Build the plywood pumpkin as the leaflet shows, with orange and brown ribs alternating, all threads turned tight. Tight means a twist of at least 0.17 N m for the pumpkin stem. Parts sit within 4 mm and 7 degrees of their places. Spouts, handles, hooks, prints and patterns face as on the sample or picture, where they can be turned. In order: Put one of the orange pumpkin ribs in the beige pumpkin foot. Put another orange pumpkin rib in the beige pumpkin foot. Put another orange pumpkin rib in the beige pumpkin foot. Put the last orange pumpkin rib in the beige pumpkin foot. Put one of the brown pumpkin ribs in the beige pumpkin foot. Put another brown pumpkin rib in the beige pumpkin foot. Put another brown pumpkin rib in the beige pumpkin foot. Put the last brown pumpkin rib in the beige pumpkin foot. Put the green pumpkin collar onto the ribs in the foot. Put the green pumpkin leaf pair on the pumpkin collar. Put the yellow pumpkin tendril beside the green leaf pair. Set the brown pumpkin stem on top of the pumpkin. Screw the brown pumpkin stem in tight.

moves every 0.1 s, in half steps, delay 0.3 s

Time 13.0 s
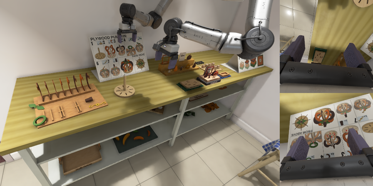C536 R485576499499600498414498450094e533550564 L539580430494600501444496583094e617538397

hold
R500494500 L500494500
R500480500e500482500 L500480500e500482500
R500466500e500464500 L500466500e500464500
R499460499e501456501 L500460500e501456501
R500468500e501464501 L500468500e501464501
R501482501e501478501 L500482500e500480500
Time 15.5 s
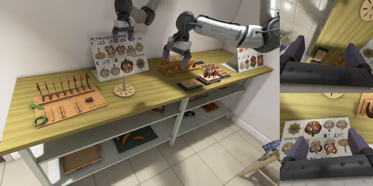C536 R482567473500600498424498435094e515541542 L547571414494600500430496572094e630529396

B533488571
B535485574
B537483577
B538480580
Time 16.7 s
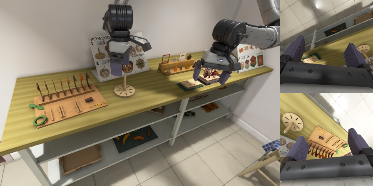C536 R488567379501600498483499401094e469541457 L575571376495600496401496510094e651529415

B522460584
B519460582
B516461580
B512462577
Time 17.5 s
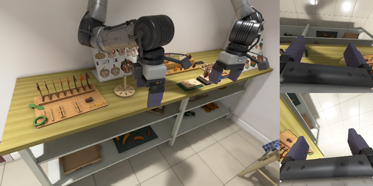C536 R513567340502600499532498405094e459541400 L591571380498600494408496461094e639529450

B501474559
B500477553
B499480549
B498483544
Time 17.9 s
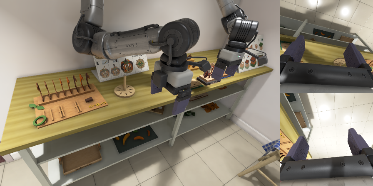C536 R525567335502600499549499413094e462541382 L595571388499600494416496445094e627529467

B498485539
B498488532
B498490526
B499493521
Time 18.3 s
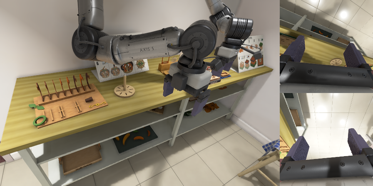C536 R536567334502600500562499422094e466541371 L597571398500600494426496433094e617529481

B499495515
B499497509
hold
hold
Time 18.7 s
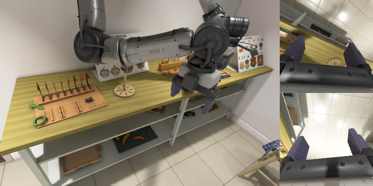C536 R543567336502600500569499428094e470541366 L597571404500600494433496426094e611529488

hold
hold
hold
R485504516497494497460
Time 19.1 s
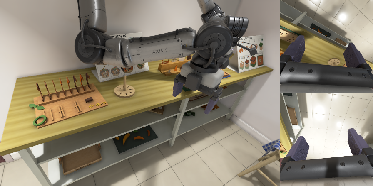C536 R545567336502600500571498429094e470541366 L598571406500600494434496425094e610529489

R465510535493486493460
R444516557482480484460
R432518568470476473500
R423520579460470466460e335500560
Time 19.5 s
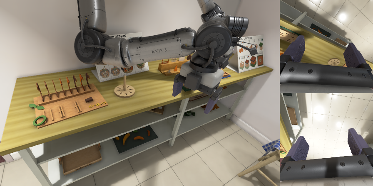C536 R544567337503600499572497430094e468542366 L598571406501600494434496425094e610529489

R417520587459468464460e325478564
R414520593468468475460e342464556
R411520595479468492460e369454544
R411522593487468504466e391450532
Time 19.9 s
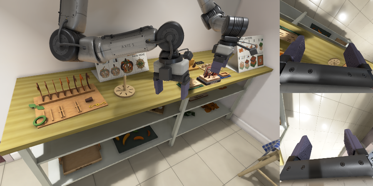C536 R532570349518597484579476444078e442544377 L598571406500600494434496425094e610529489

R410524594493468507500e404444526
R408526595497468508500e413442521
R408524598500468511500e422440515
R407526600506468516500e436440505
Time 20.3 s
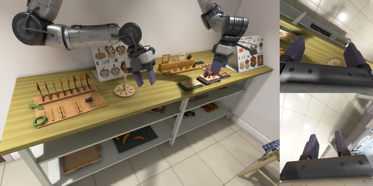C536 R513574369537589472585455472040e412535387 L598571406500600494434496425094e610529489

R407526600515466522500e451446491
R404526599523464531500e467460482
R401526602531462537500e481472479
R401526602535462541500e491482484
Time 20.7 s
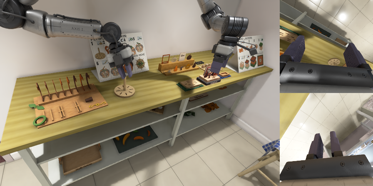C536 R494580390537591479592461494020e395522390 L598571406500600494434496425094e610529489

R401524602531462539500e496492493
R403524598517464530500
R404524594502466520500
R410522588486468505500
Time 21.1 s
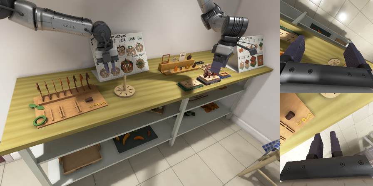C536 R473585412517598504597482515020e390515386 L598571406500600494434496425094e610529489

R420520579475470493500
R437516564479476492500e480480543
R456512546489482494500
R479514522
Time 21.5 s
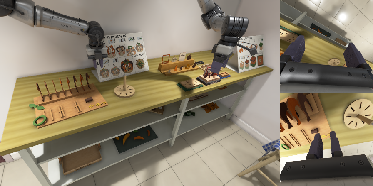C536 R452590432496599513592499539020e386512393 L598571406500600494434496425094e610529489

R493516507
R501514499500500500500
R501508499
R500504500
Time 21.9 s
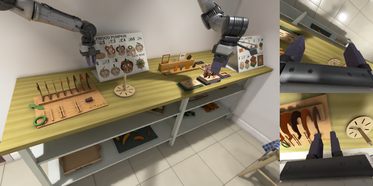C536 R439593445500600500584500554020e383509400 L598571406500600494434496425094e610529489

hold
hold
hold
R485506492
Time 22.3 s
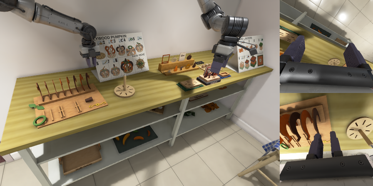C536 R439596445500600500584500554020e383510400 L598571406500600494434496425094e610529489

R465512483501500501500
R446516477
R437518473
R443518476
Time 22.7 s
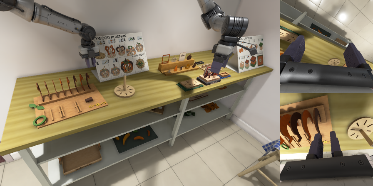C536 R437597444500600500584500554020e383510400 L598571406500600494434496425094e610529489

R457516480499500499500
R476514489
R492514497
R500512500
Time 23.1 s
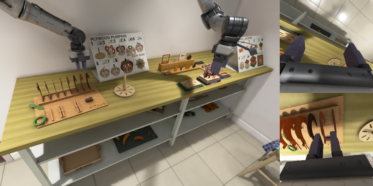C536 R425601439500600501584500554020e381504393 L598571406500600494434496425094e610529489

R501508501
R500506500
Re504506496
hold
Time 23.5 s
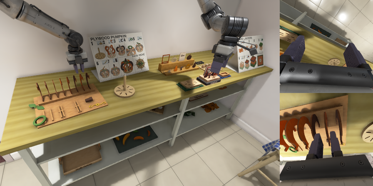C536 R423603438500600500584500554020e380503393 L598571406500600494434496425094e610529489

hold
hold
R501516501
R501532501
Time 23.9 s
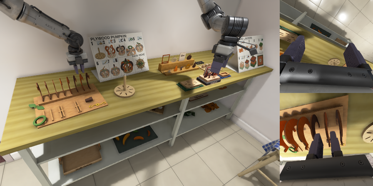C536 R423604438500600500584500554020e381504393 L598571406500600494434496425094e610529489

R501546501
R500552503500498500500
R500546503
R500532503
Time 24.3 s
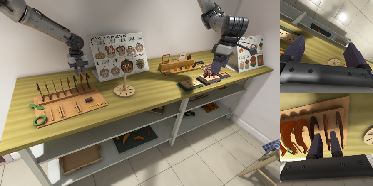C536 R423608438500600500584500554020e382506394 L598571406500600494434496425094e610529489

R500516500
hold
hold
hold
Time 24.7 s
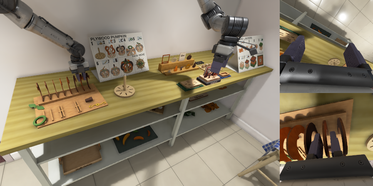C536 R423617438500600500584500555020e385511398 L598571406500600494434496425094e610529489

R500500500500500500480
hold
hold
hold
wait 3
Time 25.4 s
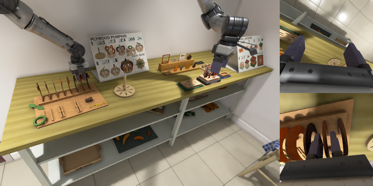C536 R423617438500600500584500555019e385512398 L598571406500600494434496425094e610529489

hold
R500486500
R500464500
R500436500e483468475
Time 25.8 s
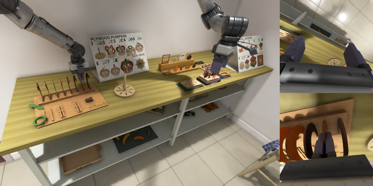C536 R423617438500600500584500555004e385512398 L598571406500600494434496425094e610529489

R500408500e476454468
R507392499503488503500e479452460
R520386501508466509500e491464451
R534400501517442512500
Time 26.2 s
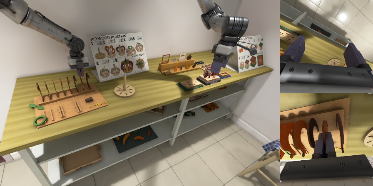C536 R424607438500600500584500555004e383508395 L598571406500600494434496425094e610529489

R542424502526422514500
R549446503535412508500
R558460504541410500500
R562470503543414490500
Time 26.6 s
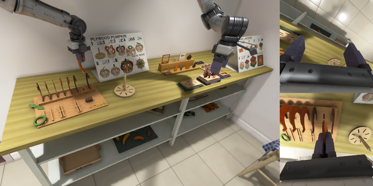C536 R428585439492599508563499577004e380500385 L598571406500600494434496425094e610529489

R568478503543416479500
R571484503541418468500
R572490501534422458500
R572494501525426447500
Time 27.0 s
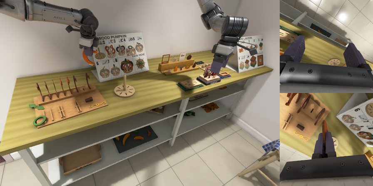C536 R441577439483594528504472596004e388508377 L598571406501600494434496425094e610529489

R572498499515426440500
R574500497503426438500e544526473
R572504496490426439500
R571508494478426447500
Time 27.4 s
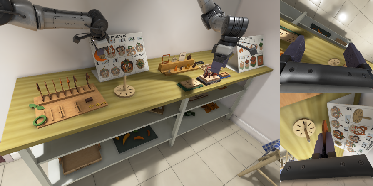C536 R456575440493591541441463572004e398515369 L598571406501600494434496425094e610529489

R570512493468424456500
R571514492460420466500
R571516492458416479500
R568518491459414491500
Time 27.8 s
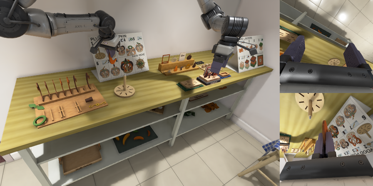C536 R470576439509593536406496535004e408522366 L598571406501600494434496425094e610529489

R565520491463412501500
R564520493470412506500
R563518494480414508500
R554516497488426508500
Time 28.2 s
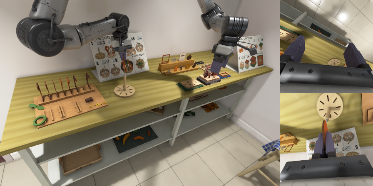C536 R487580437509599511408513464004e428536367 L598571406501600494434496425094e610529489

R543512496494442505500
R526510498497464503500
R510514499499484501500
R501514501
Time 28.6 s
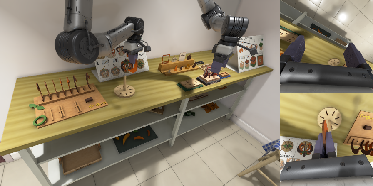C536 R499584436501600500444501417004e455541365 L598571406501600494434496425094e610529489

R499510501
R500506500
R500504500
R500502500
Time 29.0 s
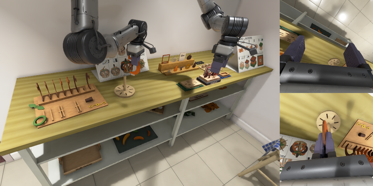C536 R501586436500600499454499411004e462541364 L598571406500600494434496425094e610529489

hold
hold
R500516500501500499500
R500536497
R499558499501500499500
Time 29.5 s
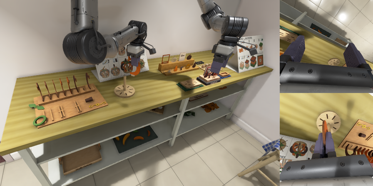C536 R501587436500600499453499411004e462541365 L598571406500600494434496425094e610529489

R497572500
R496578501
R494576503499500501500
R493562504
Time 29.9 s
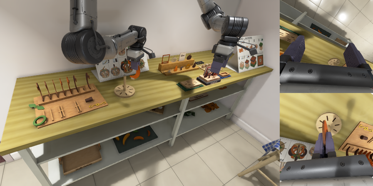C536 R501594435501600500453500411004e461541365 L598571406500600494434496425094e610529489

R494546503
R497532500
R500520500
R501512501
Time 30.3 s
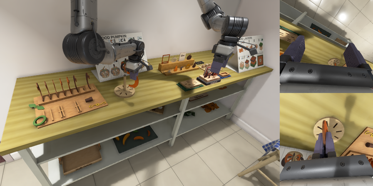C536 R500610436500600500453500411004e460543368 L598571406500600494434496425094e610529489

R500508503
hold
R499502499
hold
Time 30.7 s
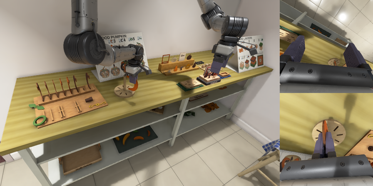C536 R500615436500600500454500411004e460544369 L598571406500600494434496425094e610529489

hold
hold
R499502501500502500500
R497504503
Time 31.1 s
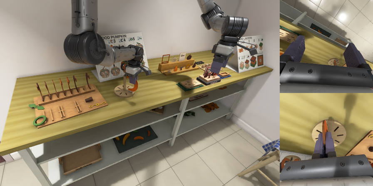C536 R500616436500600500454500411004e460544370 L598571406500600494434496425094e610529489

R497506503
R499508501
R500510500
R500512500
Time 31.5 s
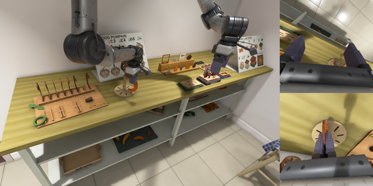C536 R499616436500600500453500412004e460544370 L598571406500600494434496425094e610529489

R501514499
R501510499
R501510499
R501510499
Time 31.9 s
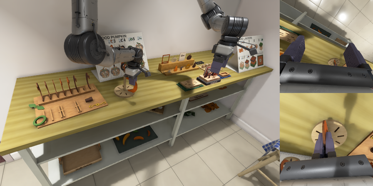C536 R499619436500600500453500412004e460544371 L598571406500600494434496425094e610529489

hold
hold
R501500501500500500500
hold
hold
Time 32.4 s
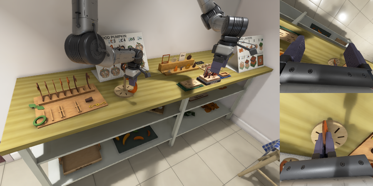C536 R499619436500600500453500412004e460544371 L598571406500600494434496425094e610529489

hold
R500500500500500500517
hold
hold
hold
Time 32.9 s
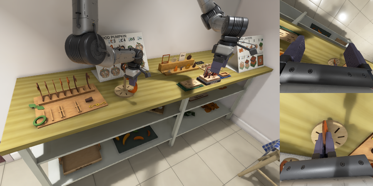C536 R499619437500600500453500412004e460544371 L598571406500600494434496425094e610529489

hold
hold
R500498500
R499480499
